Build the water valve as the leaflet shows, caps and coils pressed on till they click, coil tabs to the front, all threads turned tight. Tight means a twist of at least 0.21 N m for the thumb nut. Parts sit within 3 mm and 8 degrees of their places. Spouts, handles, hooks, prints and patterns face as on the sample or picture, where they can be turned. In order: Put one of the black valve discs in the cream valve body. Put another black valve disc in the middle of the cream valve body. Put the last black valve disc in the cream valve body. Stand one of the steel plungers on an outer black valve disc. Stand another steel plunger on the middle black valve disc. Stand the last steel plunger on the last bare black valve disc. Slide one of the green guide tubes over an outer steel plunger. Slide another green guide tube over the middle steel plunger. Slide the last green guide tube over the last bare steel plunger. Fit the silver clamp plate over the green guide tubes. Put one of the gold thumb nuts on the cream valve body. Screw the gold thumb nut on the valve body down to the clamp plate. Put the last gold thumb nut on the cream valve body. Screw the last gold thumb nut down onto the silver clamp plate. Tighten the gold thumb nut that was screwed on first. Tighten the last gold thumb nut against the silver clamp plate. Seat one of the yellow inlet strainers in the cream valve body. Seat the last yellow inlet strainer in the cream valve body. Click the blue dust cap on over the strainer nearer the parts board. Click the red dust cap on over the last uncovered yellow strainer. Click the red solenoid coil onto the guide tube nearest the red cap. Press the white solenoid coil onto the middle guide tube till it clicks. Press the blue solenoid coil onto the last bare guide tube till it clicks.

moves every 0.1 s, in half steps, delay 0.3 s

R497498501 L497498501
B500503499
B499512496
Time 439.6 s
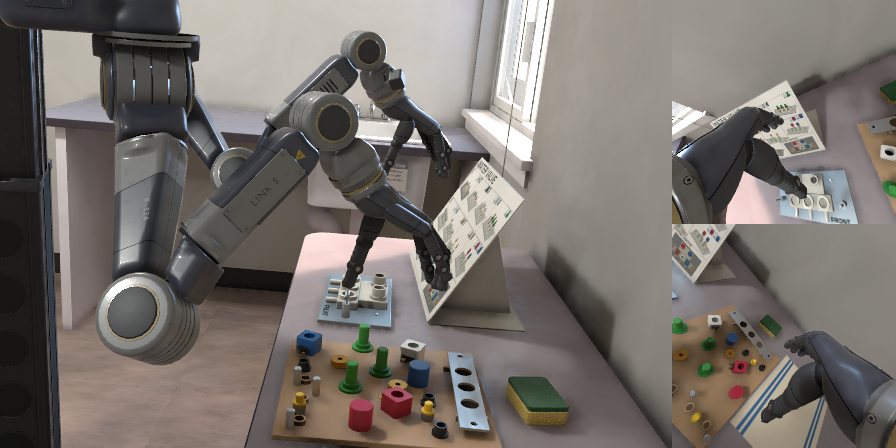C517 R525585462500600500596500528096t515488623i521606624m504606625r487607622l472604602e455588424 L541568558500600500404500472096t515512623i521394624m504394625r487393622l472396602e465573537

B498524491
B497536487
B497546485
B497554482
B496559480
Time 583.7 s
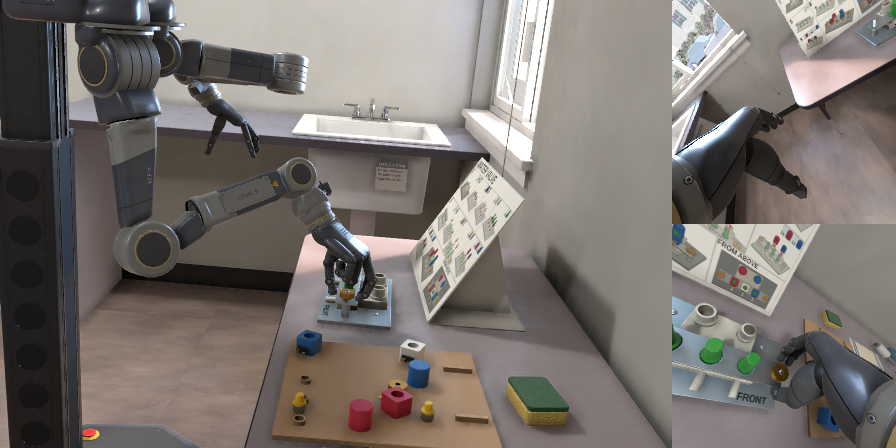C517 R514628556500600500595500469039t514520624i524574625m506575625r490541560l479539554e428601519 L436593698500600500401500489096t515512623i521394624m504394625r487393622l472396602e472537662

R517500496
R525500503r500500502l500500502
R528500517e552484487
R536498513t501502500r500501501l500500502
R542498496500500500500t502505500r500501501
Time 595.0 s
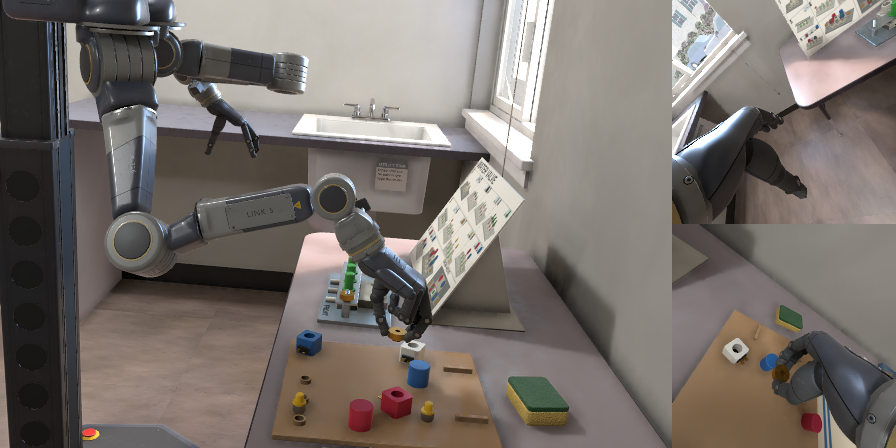C517 R533619500500600499599500484021t515529624i523564626m506565625r490541557l478541551e433593498 L436593698500600500401500489096t515512623i521394624m504394625r487393622l472396602e472537662

R483500607500470500500e512502513
R483500607502470501500
R483498607502470501500
R483498607500470500500
R483500607500470500500
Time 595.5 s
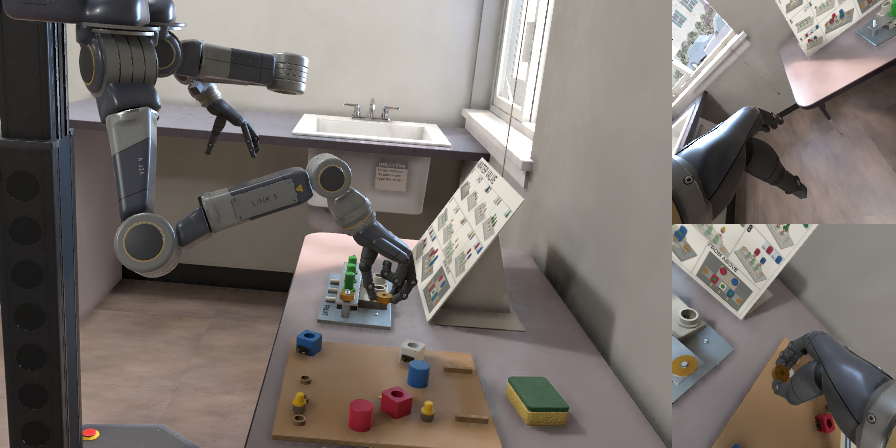C517 R529617530500600499599500515021t515529624i523564626m506565625r490542556l478542551e435594502 L436593698500600500401500489096t515512623i521394624m504394625r487393622l472396602e472537662

R483500607501470498500e537488510
R483498607503470499500
R484498605502470501500
R484498605500468500500
R484498605501470498500
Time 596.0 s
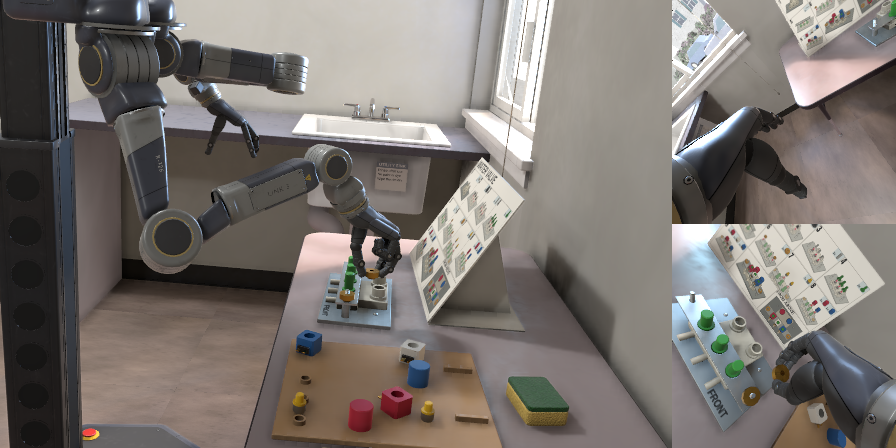C517 R525617560500600499590500543021t515529624i523564626m506565625r490542556l478542551e442593506 L436593698500600500401500489096t515512623i521394624m504394625r487393622l472396602e472537662

R483500607503474499500
R482504604502476501500e551476540
R486508595500474500500
R486514582501474498500
R490518554503480499500
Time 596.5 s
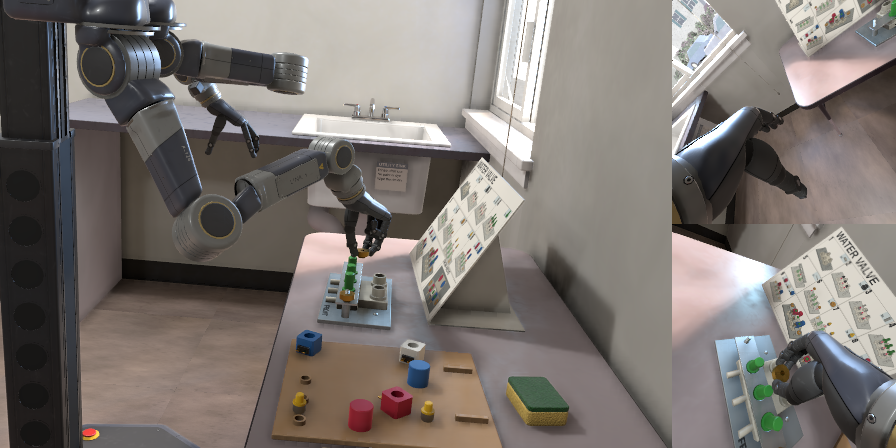C517 R521617590500600500575500566021t515529624i523564626m506565625r490542556l478542551e456588514 L436593698500600500401500489096t515512623i521394624m504394625r487393622l472396602e472537662

R495518524502488501500
R498510506
hold
R497500497501500498500
hold
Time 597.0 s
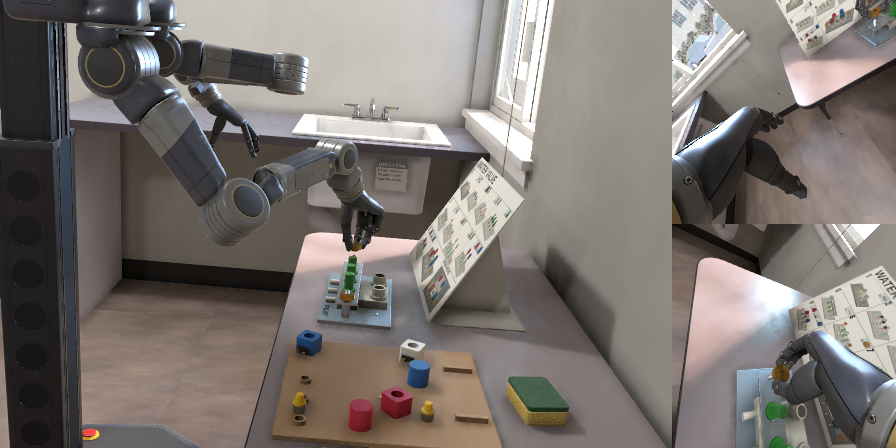C517 R519622609500600499560501580021t515529624i523564626m506565625r490542556l478542551e464584522 L436593699500600500401500489096t515512623i521394624m504394625r487393622l472396602e472537662

R499498497
hold
hold
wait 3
R497498497
hold
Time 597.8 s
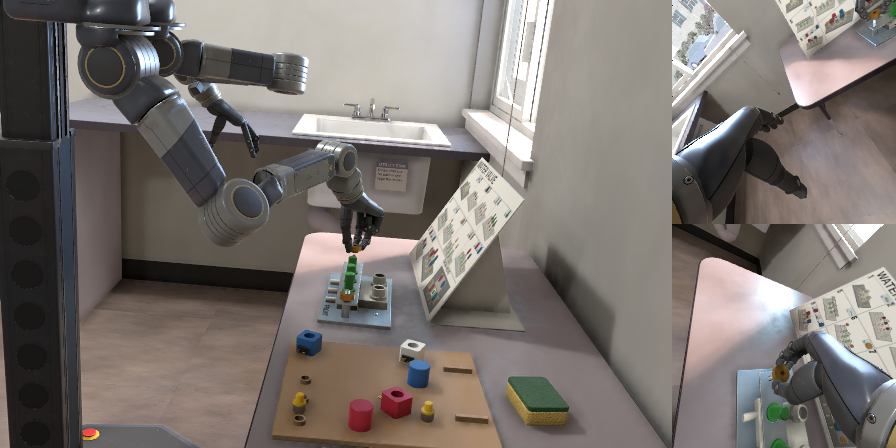C517 R519622609500600500560500580021t515529624i523564626m506565625r490542556l478542551e463584522 L436593699500600500401500489096t515512623i521394624m504394625r487393622l472396602e472537662

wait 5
R499500497
R499504497
R499506497
R498508499
R498508499
R498508499
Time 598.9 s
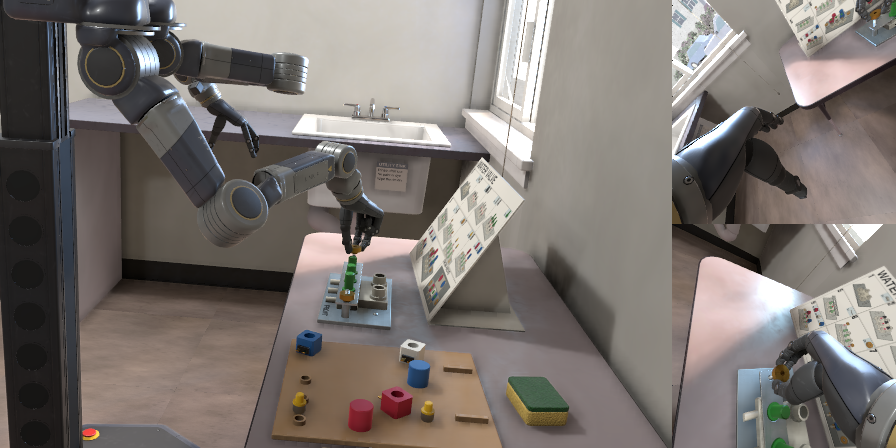C517 R518623609500600500560500580021t515529624i523564626m506565625r490542556l478542551e463585522 L436593699500600500401500489096t515512623i521394624m504394625r487393622l472396602e472537662

R498508499
R498510499
R499510497
R497510497
R499508497
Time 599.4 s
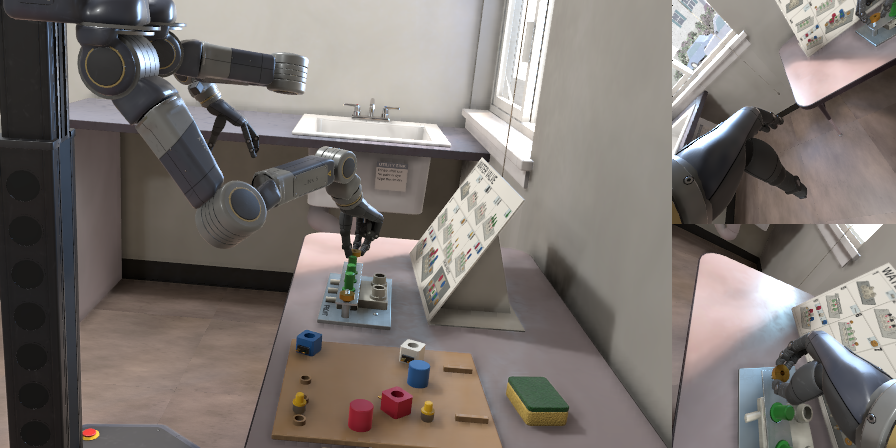C517 R519625609500600500560500580021t515529624i523564626m506565625r490542556l478542551e462585522 L436593699500600500401500489096t515512623i521394624m504394625r487393622l472396602e472537662

R499508497
R498506499
hold
hold
hold
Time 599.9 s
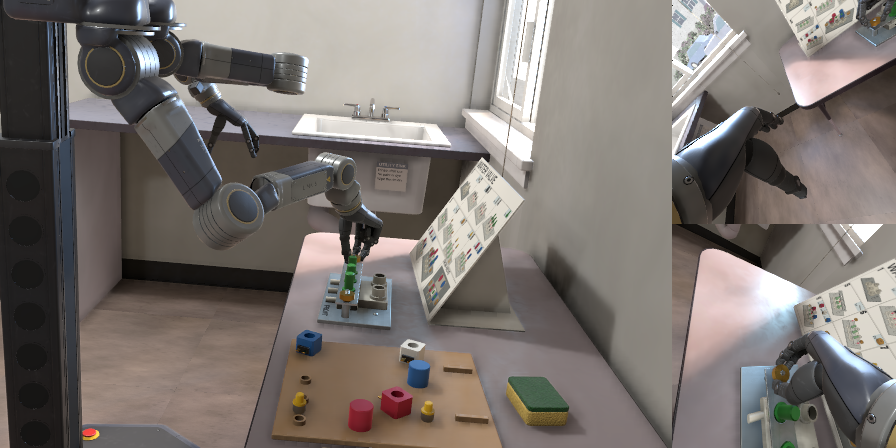C517 R518628609500600500560500580021t515529624i523564626m506565625r490542556l478542551e461586522 L436593699500600500401500489096t515512623i521394624m504394625r487393622l472396602e472537662

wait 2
R499502497499538502500
R499502497499580502500
R496502499500598500500e485516546
R497502497498606499500
R497502497498610499500
R497502497500610500500t502517495m500490496r500501500
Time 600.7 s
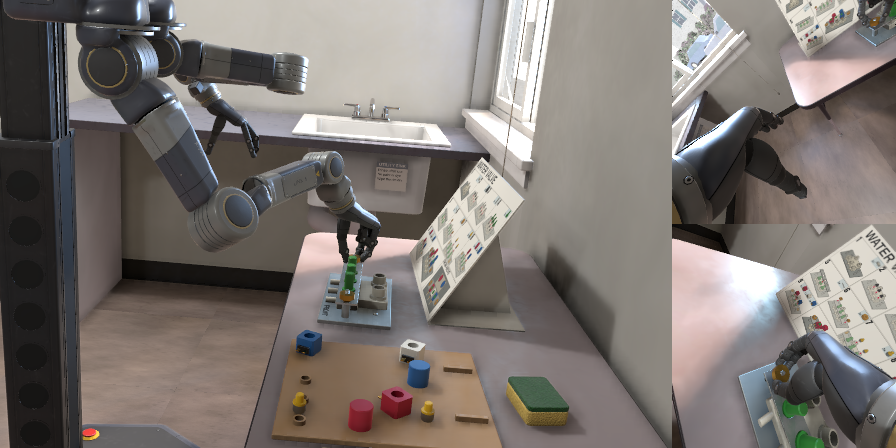C517 R519628609500600500585500552020t515529624i524564626m506565625r490542556l478542551e459589526 L436593699500600500401500489096t515512623i521394624m504394625r487393622l472396602e472537662

R497500497500578500500t501508499i499496499m500495499
R495500496498534499500t500499500i500501500m500501500r500499500e513486528
Rt500499500i500502500m500502500r500499500
Rt500497500i500503500m500503500
Rt500496500i500503500m500503500
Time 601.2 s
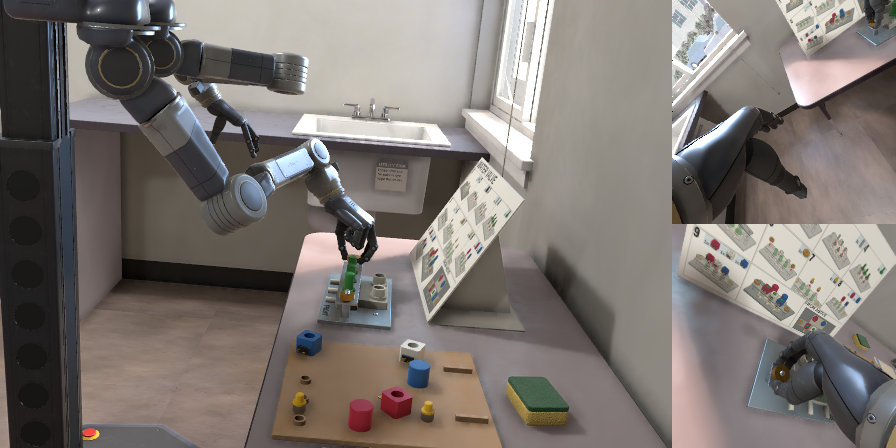C517 R519628609500600500596500471022t514528624i524564626m506565626r490543556l478542551e460587544 L436593699500600500401500489096t515512623i521394624m504394625r487393622l472396602e472537662

Rt500491500i500509500m500508500r500499502l500499502
Rt500494500i500510499m500506500r500499506l500499503
Ri500506500l501497504
Ri500501500l501499505
Rt501499500r500500502
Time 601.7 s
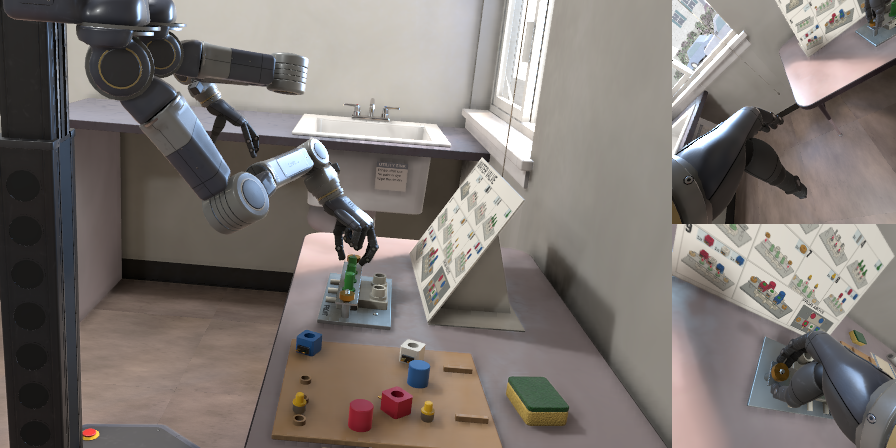C517 R518629609500600500595500470037t514521624i524572626m506573626r490541558l478541552e461586545 L436593699500600500401500489096t515512623i521394624m504394625r487393622l472396602e472537662

R508498496r500500502l500500503
R517498494i500499500r500500502
R525498503r500500502l500500502
R529500515r500500502
R536498511t500502500
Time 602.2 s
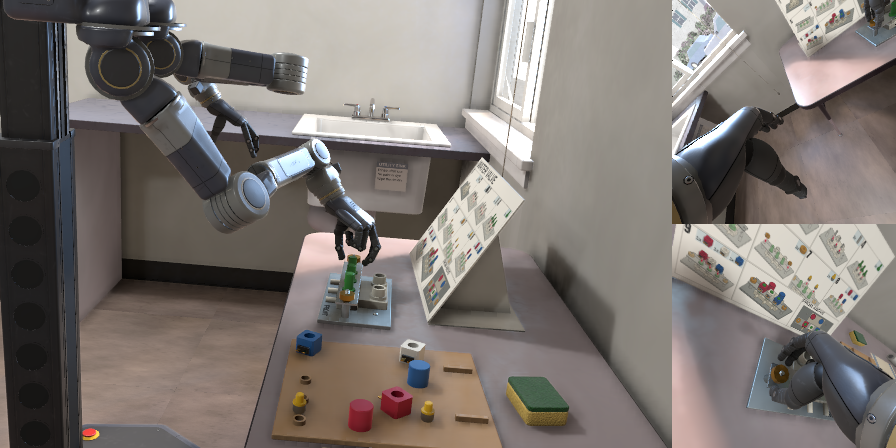C517 R520629608500600500595500469041t515519624i524576626m506575626r490541564l479539558e461586545 L436593699500600500401500489096t515512623i521394624m504394625r487393622l472396602e472537662

R543498495t501505500
R534498477t500508500
R522498459500500500500t498509499
R500500455t495507499
R476500461t493503499
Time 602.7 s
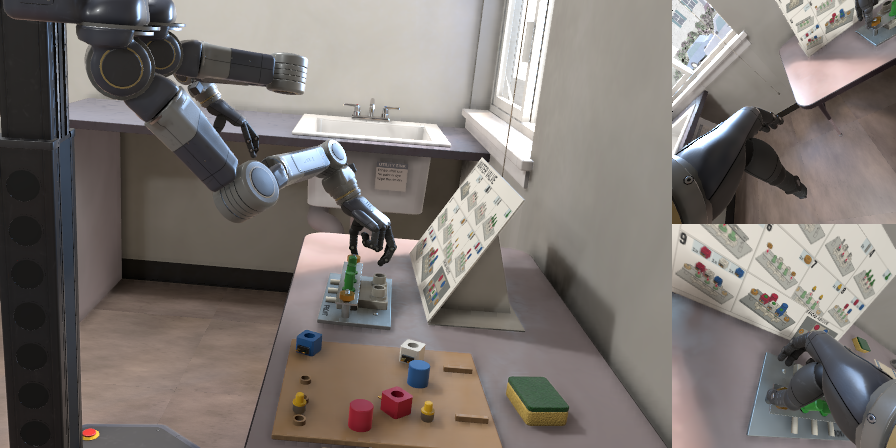C517 R529629610500600500595500470046t518514625i524575626m506575626r490541566l478539560e465582549 L436593699500600500401500489096t515512623i521394624m504394625r487393622l472396602e472537662

R460500481
R455502500t497496500
R464500521t499495501
R476500536t502493501
R498500540t504493501
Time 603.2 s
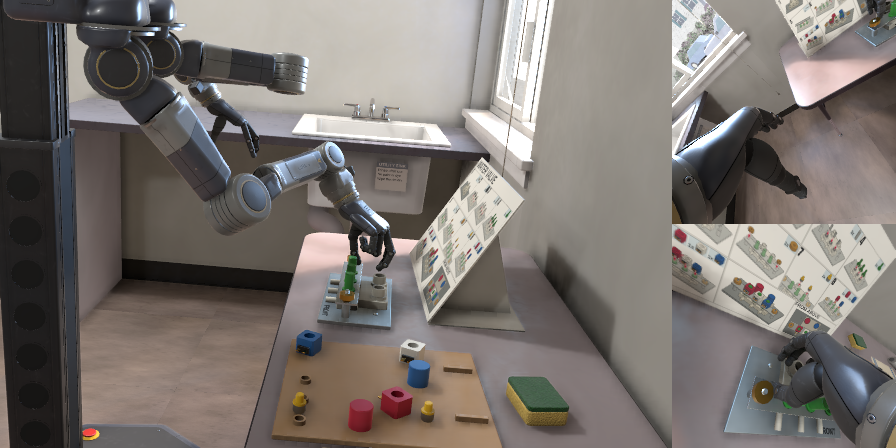C517 R525629602500600500595500470034t512526623i524575626m506575626r490541566l478539560e462586542 L436593698500600500401500489096t515512623i521394624m504394625r487393622l472396602e472537662

R519498535t507496501
R536498518t508500501
R544498497t507504500e522476508
R539496476t505507500
R525496460t501509500
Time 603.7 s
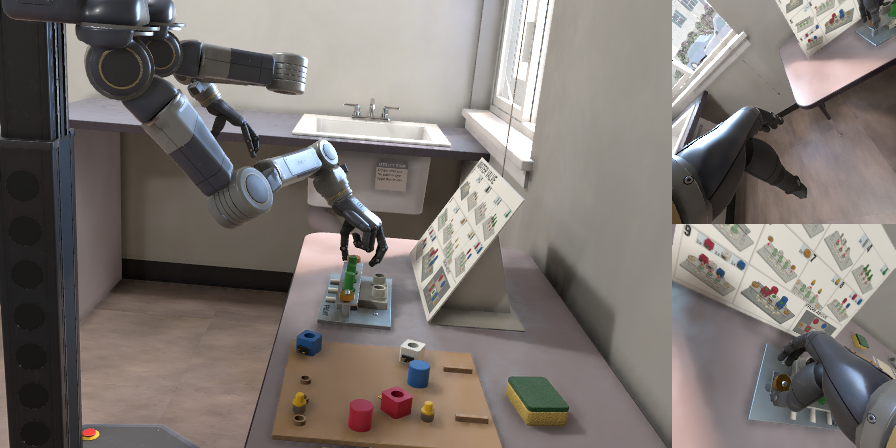C517 R524629610499600499595500470047t512513625i524575626m506575626r490541566l478539560e462584547 L436593699500600500401500489096t515512623i521394624m504394625r487393622l472396602e472537662

R501498458t497509500
R479500460t493506499
R462502477t491500499
R454502498t491495500
R460502521t494491501
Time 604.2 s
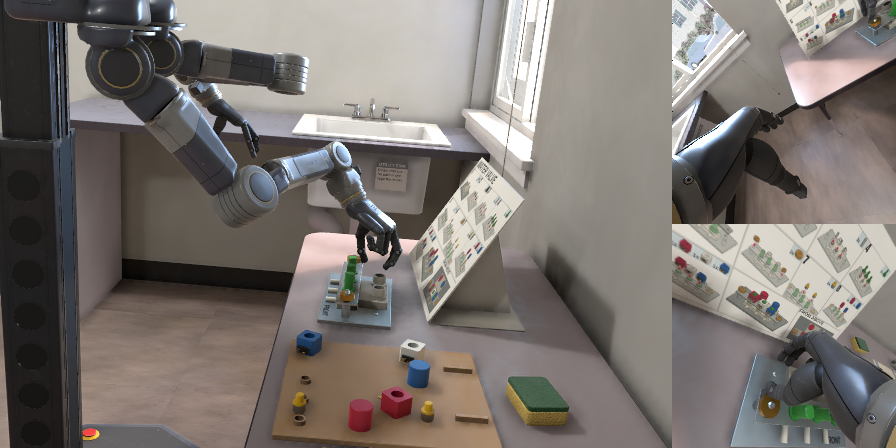C517 R530629604500600500595500469036t523524624i524575626m506575626r490541566l478539560e465583544 L436593699500600500401500489096t515512623i521394624m504394625r487393622l472396602e472537662

R473502537t498488502
R481498533t502489502
R482496519t506493501
R487496506t505498500
Rt503502500
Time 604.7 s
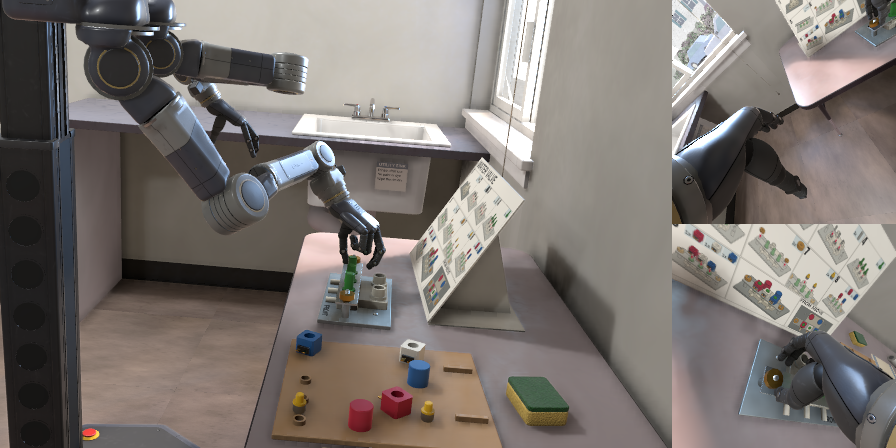C517 R521629607500600499595500470041t508519624i524575626m506575626r490541566l478539560e461586543 L436593698500600500401500489096t515512623i521394624m504394625r487393622l472396602e472537662

hold
Rt500503500
hold
Rt500501500
hold
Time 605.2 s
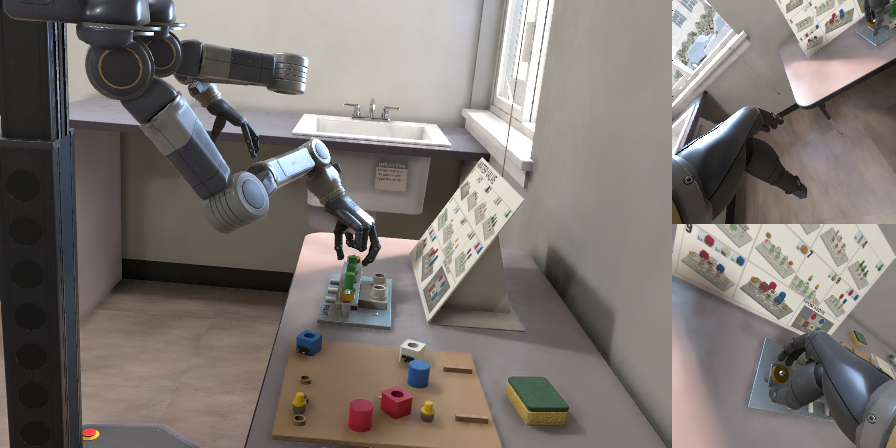C517 R519629609500600500595500470042t515518625i524575626m506575626r490541566l478539560e461586545 L436593699500600500401500489096t515512623i521394624m504394625r487393622l472396602e472537662

R497500497
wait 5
R499500497500492500500t500501500i500499500m500499500
R499500497500458500500t501507499i500496499m500496499r500500499l500500499
R499500497502420501500t500501500i500499500m500499500r500499500e488518429
R497498497502402501500t500501500i500499500m500499500
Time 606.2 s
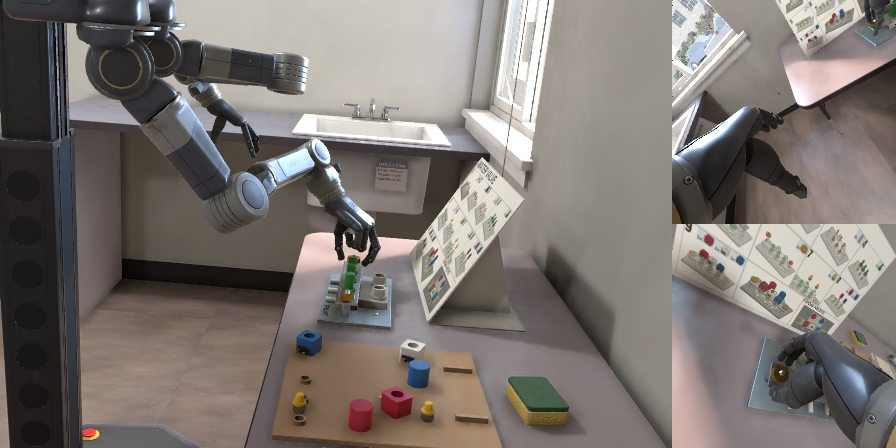C517 R519629609500600500595500470041t515519625i524575626m506575626r490541566l478539560e461586545 L436593699500600500401500489096t515512623i521394624m504394625r487393622l472396602e472537662

R497498497500398500500t500503500i500497500m500496500r500500501l501500500
R498498499501400498500i500495500m500495500e505492440
R498498499503412499500t500505500i500495500m500495500
R501498498502478501500t500501500i500499500m500499500
R499498497502552501500t500509498i499496499m500495498r500500498l500500499
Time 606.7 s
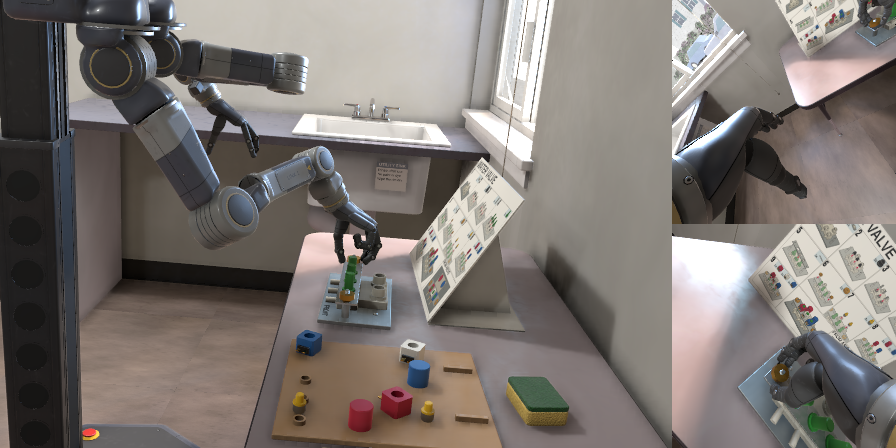C517 R519629608499600499592501539035t515522624i524572625m506572625r490540566l479539559e458590530 L436593698500600500401500489096t515512623i521394624m504394625r487393622l472396602e472537662

R496498499500588500500t500502500i500498500m500498500r499500500l500499500
R498498499500596500500t501511497i499493498m500494498r500500498l500500499e504500559
R500500500500598500500t503520494i499489497m500491497r500500497l500500497
R501500498498598499500t504523493i498489497m500489496
R501498498499598497500t504521493r500500497
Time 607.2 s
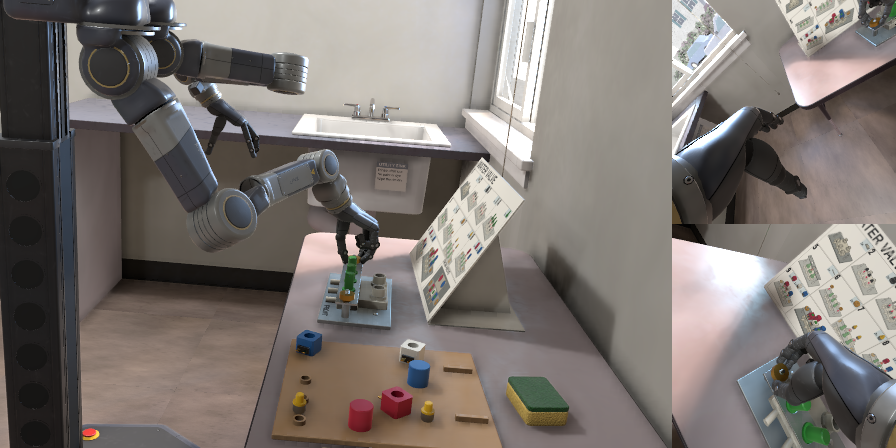C517 R519629608499600500592501538023t514528624i524567625m506566625r490540565l479539559e457590529 L436593698500600500401500489096t515512623i521394624m504394625r487393622l472396602e472537662

R501498498499594497500t503516495i499492498m500493497l501500498
R500498500498568499500t501506498i500497499m500498499r500501500l501500500e516466566
R499498497500532500500t500499500i500501500m500501500r500500502l500500501
R501498498500478500500t500498500i500502500m500502500
R501498498500428500500t501497500i500504500m500503500r500500501
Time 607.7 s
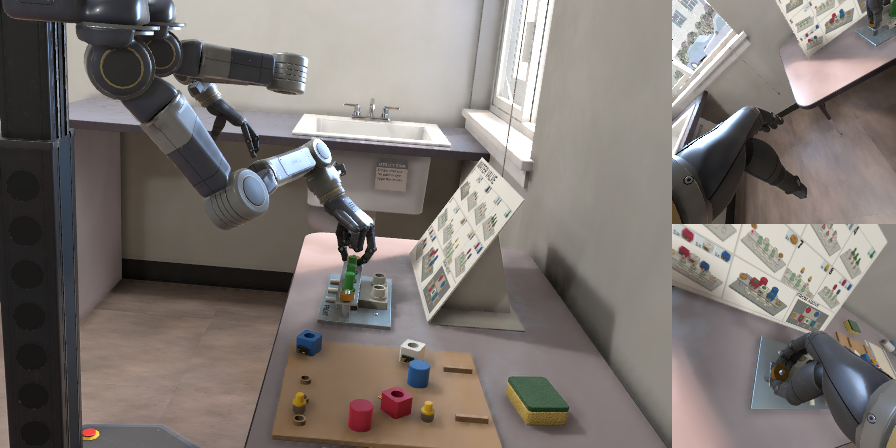C517 R519629608500600500587500451021t514528624i523565625m506564624r490540561l479539556e461584550 L436593699500600500401500489096t515512623i521394624m504394625r487393622l472396602e472537662

R499498497500404500500t501497500i500505500m500504500
R497498497500400500500t501496500m500506500r500500501l500500501e484526413
R496498499500400500500i500503500r500500502l500500502
R498500499502400501500t501503501i500498501m500497501r500500503l500500503e492504429
R499500497502402501500i500497501m500496501
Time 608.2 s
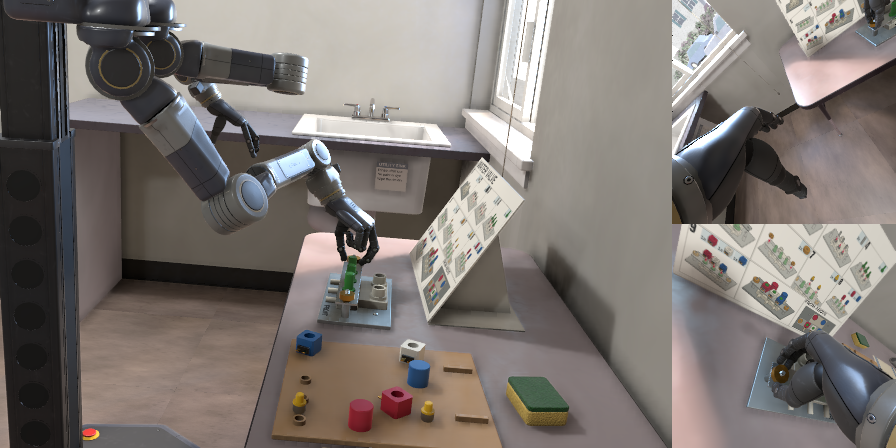C517 R519629609499600500598500481029t514524624i524569625m506568625r490540563l479539557e460588542 L436593699500600500401500489096t515512623i521394624m504394625r487393622l472396602e472537662

R499498497503410499500t500505500i500496500m500496500
R499498497501470498500t500504499m500498499
R501498498500546500500t501511497i500494498m500494498r500500498l501500498
R498500499499586502500t501519495i499491498m500491497r500500497e494508545
R498498499500596500500t503525492i498488497m499488496l501500497
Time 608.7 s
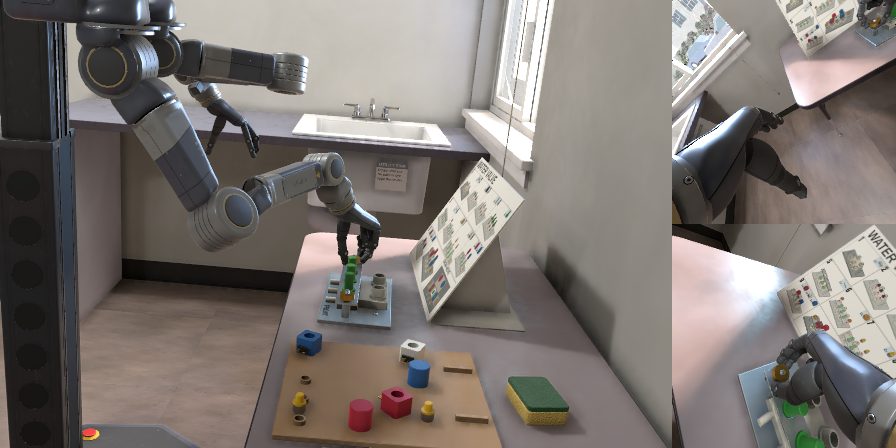C517 R519629609500600500574500567027t515526625i524568626m506568625r490540566l478539560e459588524 L436593699500600500401500489096t515512623i521394624m504394625r487393622l472396602e472537662

R501498498500598500500i498488497m499488496r500500497
R501498498500598500500t503520493i498490497m499490496r500500497l501500497
R501498498498598499500t503516495i499493498m500493497r500500497e524468584
R501498498498594499500t502511497i499496499m500495498l500500498
R499498497498570499500t501505499i500498500m500498500r499500500l500500501
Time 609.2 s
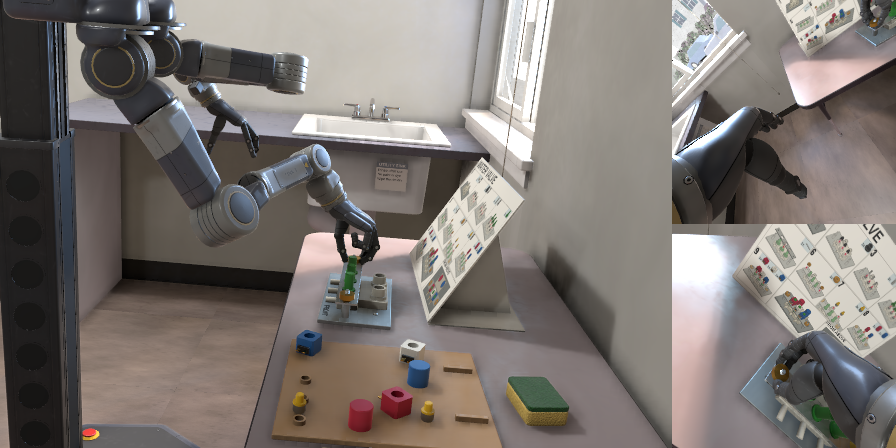C517 R519629609499600500600501505021t514529624i524565625m506566625r490540563l479539557e458589536 L436593699500600500401500489096t515512623i521394624m504394625r487393622l472396602e472537662

R499498497500536500500t500501500i500501500m500501500r500500502
R500498496500482500500t500499500i500502500m500502500
R500498496500430500500t500498500i500503500m500503500
R500500496500404500500t500497500i500504500m500504500e487534410
R497500497500398500500t499495500i500505500m500504500r500500501l500500502
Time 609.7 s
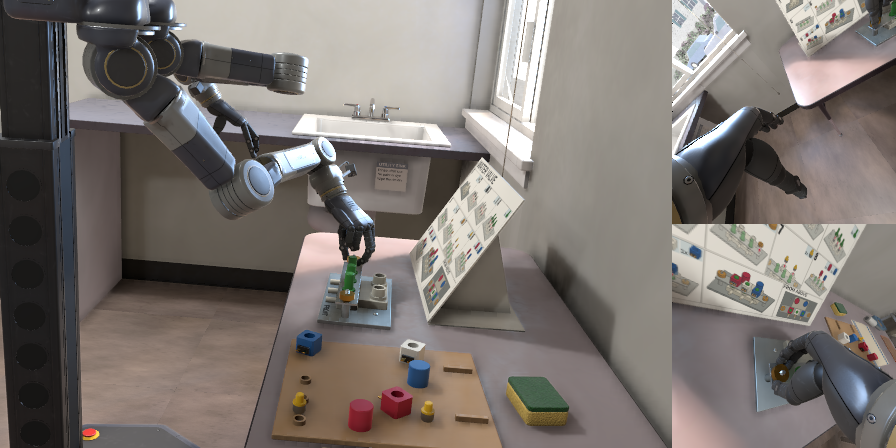C517 R519629609500600500580500439024t514527624i524566625m506566625r490540561l479539555e462582554 L436593699500600500401500489096t515512623i521394624m504394625r487393622l472396602e472537662

R496500499502398501500t500495500m500503500r500500502
R497498501502398501500t500504500i500498500m500498500r499500504l500500503e491508428
R497498501503400499500t501506500i500495500m500496500
R498498499503406499500m500495500
R499496497503462499500i500499500m500499500
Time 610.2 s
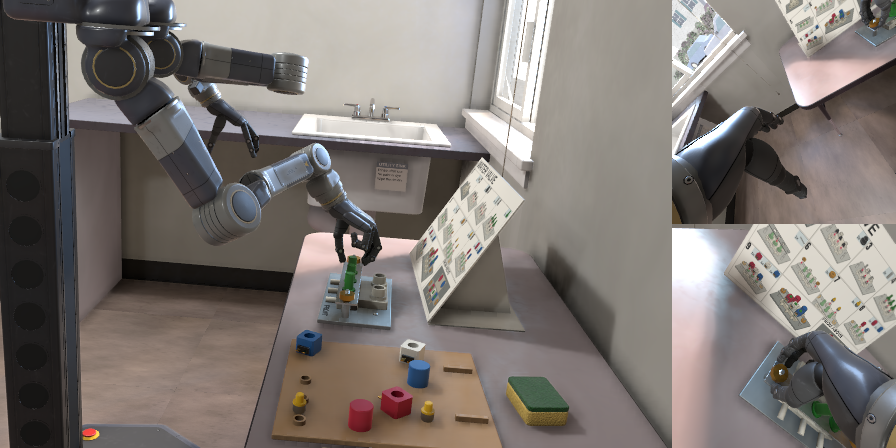C517 R519629608499600499599501517035t514521624i524572625m506572625r491540563l479539557e458590534 L436593698500600500401500489096t515512623i521394624m504394625r487393622l472396602e472537662

R499496497500540500500t501510498i499496499m500496499r500501498l500500499e496504516
R496500500500584500500t502520494i499491498m500492497r500500497l500500497
R497498501501594498500t503525492i498488497m500489496
R500498500500596500500t504521493m500492497r500500497l501501497
R502498501500598500500t504517495i499491498m500493498r500500497e523478577
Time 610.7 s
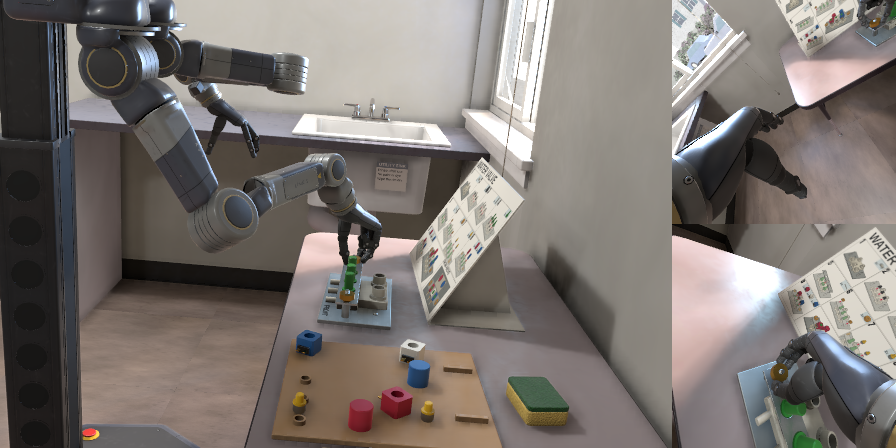C517 R519629608499600499582501557024t515528624i524567625m506567625r490540566l479539559e458589526 L436593698500600500401500489096t515512623i521394624m504394625r487393622l472396602e472537662

R502498501501598498500t503513497i499493499m500496499r500500497l501501498
R503498499499596497500t503509498i500496499m500498500r500500498l500500498
R501498498498574499500t502505499i500498500m500499500r500500499l500500499
R501498498500542500500t500501500i500501500m500501500r500500502l500500501
R501498498500488500500t500499500i499502500m500502500r500500502
